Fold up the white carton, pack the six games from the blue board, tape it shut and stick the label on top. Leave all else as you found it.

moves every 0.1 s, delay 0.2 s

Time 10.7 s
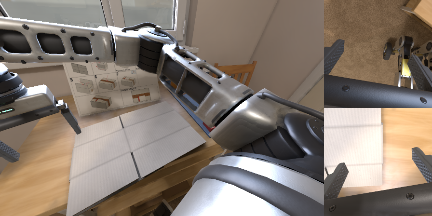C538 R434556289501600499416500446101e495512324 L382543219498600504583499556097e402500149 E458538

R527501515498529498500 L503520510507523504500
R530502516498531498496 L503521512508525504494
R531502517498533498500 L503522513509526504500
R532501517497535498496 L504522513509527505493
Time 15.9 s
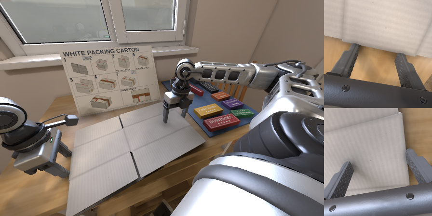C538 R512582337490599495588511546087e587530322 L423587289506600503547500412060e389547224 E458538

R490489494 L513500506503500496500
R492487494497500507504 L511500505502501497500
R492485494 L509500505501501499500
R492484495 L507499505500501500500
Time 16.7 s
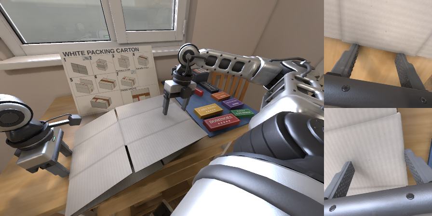C538 R510568335487599494588515545083e586528323 L423587290503600501546500411060e390546226 E458538

R476468486 L509499511502503498500
R473471485498502503500 L510498513502503496500
R470477485498503503500 L512496515506503488500
R467483484498503504500 L514494515510504479500
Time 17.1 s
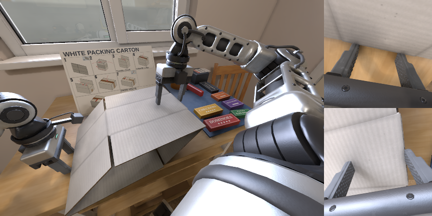C538 R503553331488599494590514542083e578521328 L423587293503600501543500410060e391546228 E458538

R464490484498503505500 L514494516512504474500
R463497485498503505500 L515495517512504473500
R462504487499503503500 L515496517512504473500
R461509488500503501500e467487507 L511496515511503474500
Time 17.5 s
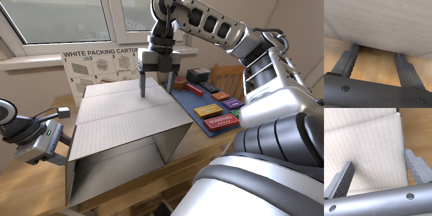C538 R488543325489599496592512538082e565513334 L425585299538591515538500407060e390552223 E458538

R458515487500502499500e461486505 L491489504508502481500
R458520487501501496500 L469479492505501488500
R459525487502501493500 L454475485504500491500e488488480
R459528487502500495500 L452477483503500492500
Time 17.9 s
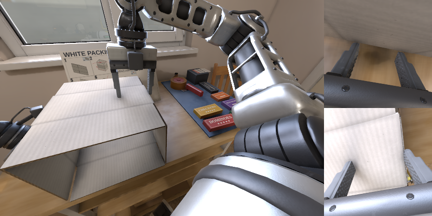C538 R473542319494600498593506535080e545504335 L419581299557579522535500406060e389556218 E458538

R465531490502500496500 L454473484502500493500
R472532493502500496500 L456470484502500492500
R480528495 L464470487503500491500
R486515495501500498500 L474472490504500491500
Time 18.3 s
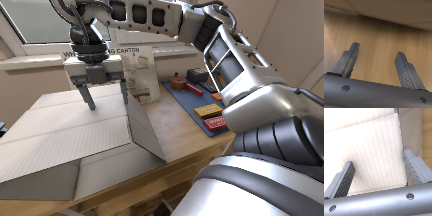C538 R456552313500600500594500535080e526503334 L397567290568569526535500406060e386550212 E458538

R494507497 L488478495503500492500
R501500500 L499484500503500492500
R514488505500499501500 L504489502503500492500
R529477511499499502500 L505492502503500491500
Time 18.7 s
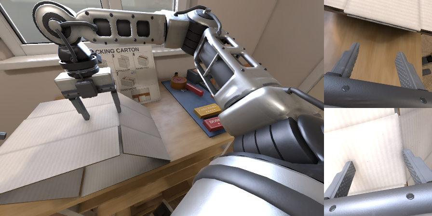C538 R455553312501600500594499535080e522504333 L393558288576558529535500406060e385547213 E458538

R543473517498500505500 L510495503503500491500
R554476521497500509500 L513498505503500491500
R563484525496500511500 L518499507503500491500
R567493526495500511500 L524500509503500491500
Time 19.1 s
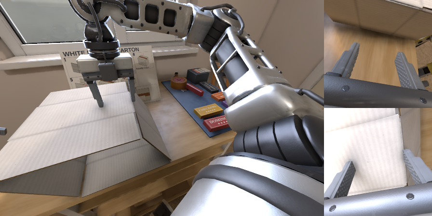C538 R471543318492600498593508535080e544505335 L396556290582547531535500406060e386550213 E458538

R557498522494500514500 L527501511504500490500e504515498
R543497517493500519500 L529501512504500490500
R538492515492500521500 L530501512503500491500
R538491515491500522500 L530500511503500492500
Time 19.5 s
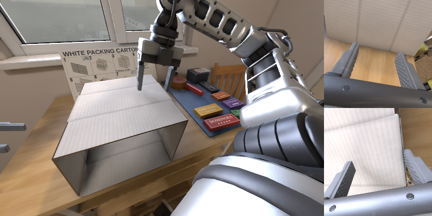C538 R496539328470595489589532533080e577519328 L408556294588533533535500406060e388557212 E458538

R537491514492500521500 L528500510503500492500
R534491513493500519500 L525501510503499493500
R528492511494500516500 L520501508502499494500
R521495508495500512500 L515501506502500496500
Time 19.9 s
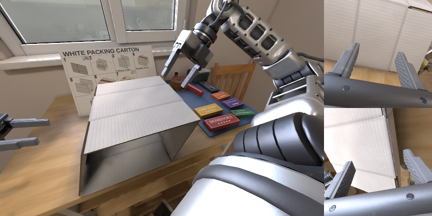C538 R513535334440577478572564527080e595532314 L421556299591520535536500407060e392564214 E458538

R511498504497500506500e505508492 L508501503
Re500506499 L502501501500500499500
hold
R500500500
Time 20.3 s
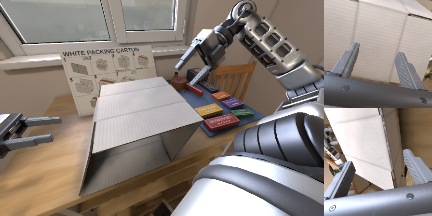C538 R517534336433570475566571525080e598536309 L424557300592517535536500407060e393566214 E458538

hold
R500501500500500501496 L501500500500500501500
R503508501497500507500 L506502502499500504500
R506516502494499515497 L513504505497500508500
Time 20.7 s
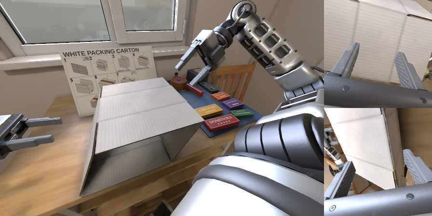C538 R518535336432569475565572525076e598536309 L425557301592518535536500407060e393566214 E458538

R509523503492499520500 L519505507496500511500
R510527503492500522497 L522505507496500511500
R509528503493501519500 L521505507496500510500
R507528502495500513500 L519504507497500507500
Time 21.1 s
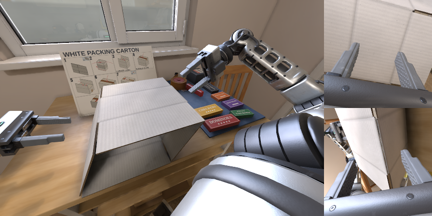C538 R521544337417546468543589517070e604544298 L432559303589532534535500406060e393564217 E458538

R501529500497500507500 L516502506499500504500e499495506
R495529498 L514500505
R491525496 L511500504
R489519496 L511500504
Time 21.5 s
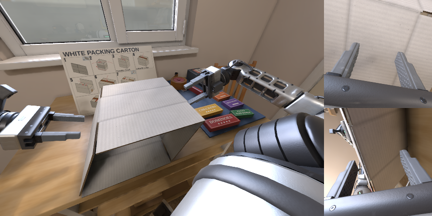C538 R521556337412533466531594512070e605547293 L439559306586539533536500407060e393562219 E458538

R488510496 L511500504
R488503495 L511500504
R488499495500500501500 L507499503500500499500
R487497495499500503500 L502498501501500497500
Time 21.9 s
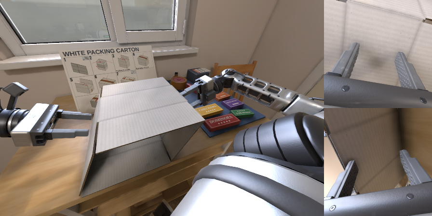C538 R516561335412534466531594512070e605546294 L444559307586539533535500406060e394562222 E458538

R479494492497500507500e497505504 L495496498503500493500
R470492488496499511500e495505508 L490495496504500490500
R466493486496499512500e495504509 L487496495504500489500
R466494486496499512500e495498512 L486498494504500488500
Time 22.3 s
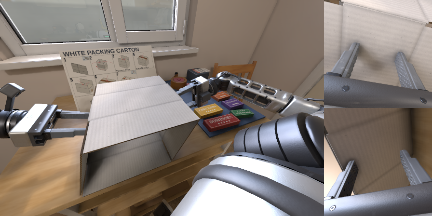C538 R507558332408519465518598507070e604548296 L440557306590528534535500406060e394565220 E458538

R465496485496499512500e494490517 L485499494504500488500
R467497486495500510500e493484520 L486499494503500489500
R478492491493500504500e495485515 L493494497498500492500
R490484495491499498500e498487508 L501486500493500495500
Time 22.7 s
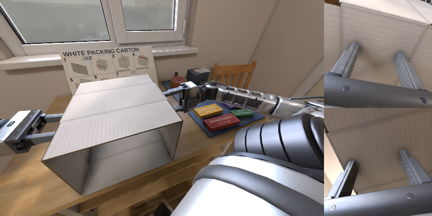C538 R494556327406500465501600499070e602545301 L432556303593511535535499406060e396569216 E458538

R496478497488499495500 L506479502488500496500
R497476497485499493500 L507476502485500494500
R497475498482499493500 L507475502483500493500
R497476498480499492500 L507476503480500492500
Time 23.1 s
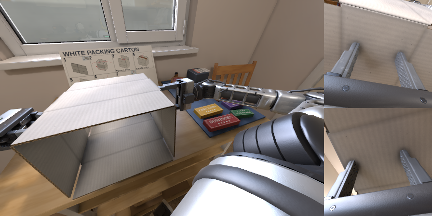C538 R494548327406500465506598483070e602542302 L431548303594510533535481408060e394565217 E458538

R498479498478499491500 L508479503478500491500
R498483498477499490500 L509483503477500490500
R499486499475499490500 L509486504476499489500e497490504
R499489499474499490500 L509489504475499489500e497491502
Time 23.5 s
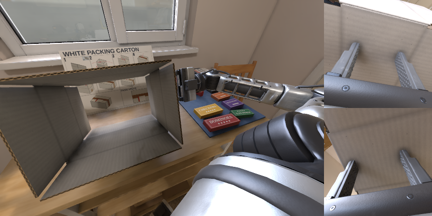C538 R495539328406500465518586452070e603539302 L432539304595508531530449420060e392560220 E458538

R499494499474499490500 L509494504474499489500e498494501
R499498499474499490500 L509499504474499489500e499497500
R498503498475499490500 L508504504475498489500e501503500
R497506497476498491500 L508507503476498490500e504510499
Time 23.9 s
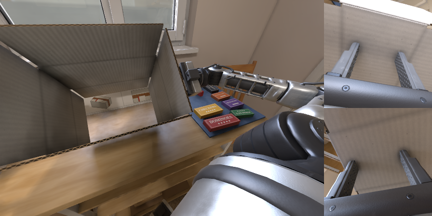C538 R496537329406500466528558423070e603538302 L434537305595503531520418446060e391557220 E458538

R497510497477498491500 L507511502477498491500
R497514497479498492500 L507515502479499491500
R496517497481499493500 L506518501481499492500
R496518497483499493500 L506519501483499494500
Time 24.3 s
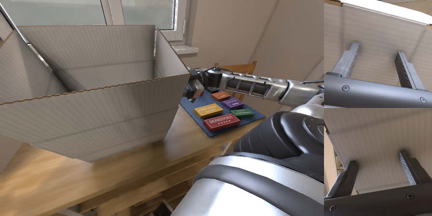C538 R497542329406499465534521408070e603536302 L434542305594500534507402481060e392561218 E458538

R496517496487499495500 L506518501486499495500
R496515497490499496500e497502505 L506516502490499496500e506512499
R496508497494499498500 L506510501494500498500e506510501
R496502497 L505503501
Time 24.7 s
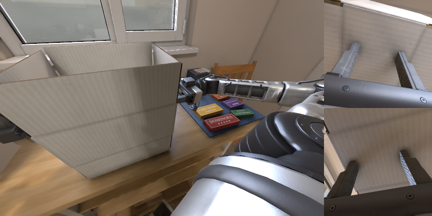C538 R497549329406500466534502406070e603535303 L434549305593500536500400498060e393564216 E458538

R499499498 L502501500
R503499500 L498500499
R510499503500499500500 L491500496
R514500505 L485500494
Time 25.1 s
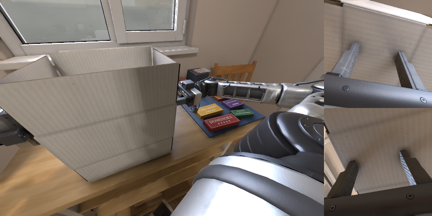C538 R498550329406500465535500406070e603536303 L434550305594500535500400500060e393565216 E458538

R510500504 L490500496
L497500499
hold
hold
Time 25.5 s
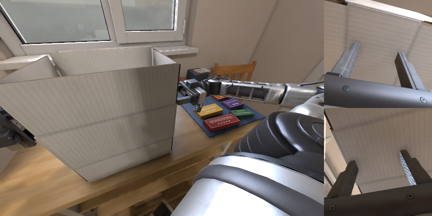C538 R501550330407500465535500407070e604536301 L430550304594500535500400500060e392565215 E458538

R500499500 L500499500
R500495500e500497500 L500496500e499495499
R500490500e500491500 L500491500e499490499
R500486500e500485500 L500486500e500486500
R500483500e500483500 L499482500e500483500
R500478500e500482499 L500478500e500480500
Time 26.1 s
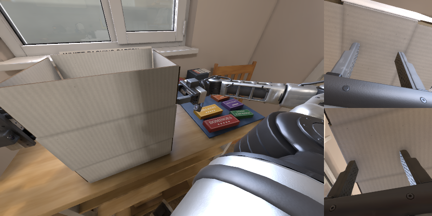C538 R501549331407500465535500407070e604535301 L430549304594500535500400500060e392564215 E458538

R500475500e500480499 L500476500e500478500
R500475500e500478499 L500475500e500477500
R500479500e500477500 L500478500e500478500
R500479500e500478500 L500478500e500479500
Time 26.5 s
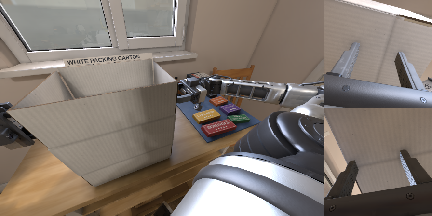C538 R501548331407500464536500407070e604535301 L430548304594500535500400500060e392563215 E458538

R500480500e500479500 L500480500e500480499
R500480499e500480500 L500480500e500480499
R500481500e500480500 L500481500e500480499
R500480500e500480500 L500480500e500480500
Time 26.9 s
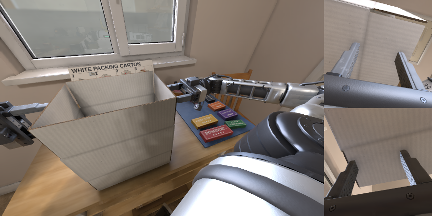C538 R501548331407500464536500407070e604534301 L430548304594500535500400500060e392563215 E458538

R500480500e500480500 L500481500e500480500
R500479500e500480500 L500480500e500480500
R500480500e500480500 L500480500e500480500
R500480500e500480500 L500479500e500480500
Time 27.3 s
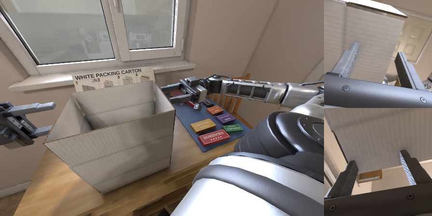C538 R501548330407500464536500407070e604536301 L430548304594500535500400500060e392564215 E458538

R500481500e500480500 L500481500e500480500
R500480500e500480500 L500481500e500480500
R500480500e500480500 L500480500e500480500
R500480500e500480500 L500480500e500480500
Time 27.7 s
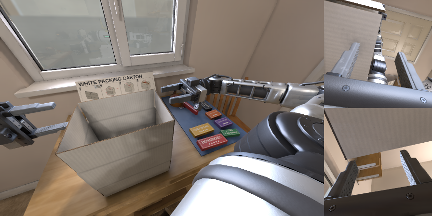C538 R501548330407500464536500407070e604534301 L430548304594500535500400500060e392563215 E458538

R500479500e500480500 L500479500e500480500
R500481500e500480500 L500481500e500481500
R500482500e500481500 L500482500e500481500
R500481500e500481500 L500482500e500481500
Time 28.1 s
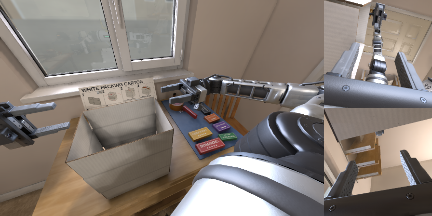C538 R501547330407500464536500407070e604534301 L430547304594500535500400500060e392563215 E458538

R500480500e500480500 L499480500e500481500
R500482500e500481500 L500482500e500482500
R500486500e500482501 L500485500e501483499
R500491500e499485501 L500490500e501486499
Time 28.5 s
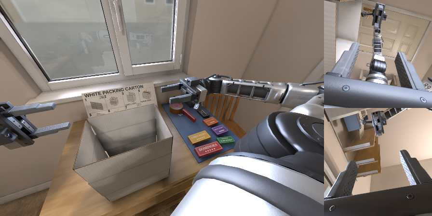C538 R501548330407500464536500407070e604535301 L430548304594500535500400500060e392564215 E458538

R500495500e499493501
Re501498499
hold
hold
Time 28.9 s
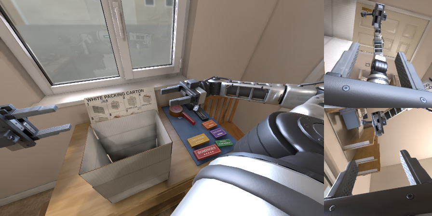C538 R501550330407500464536500407070e604536301 L430550304594500535500400500060e392565215 E458538

hold
R499503498506495497486 L500503501498500506488
R498507496513489494472 L500508502495500513477
R497510495517485491500 L499511503493500518500
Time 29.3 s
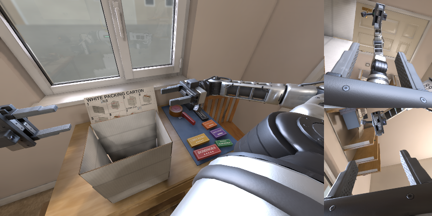C538 R501550330407501464536501407068e603535302 L430550304594501535501400500060e392563215 E458538

R498511495520483489486 L499512503492500520488
R498512495523481488500 L499513502492499522500
R499514495524480487486 L499515502491499523488
R499515495525479487500 L498516502490500524500
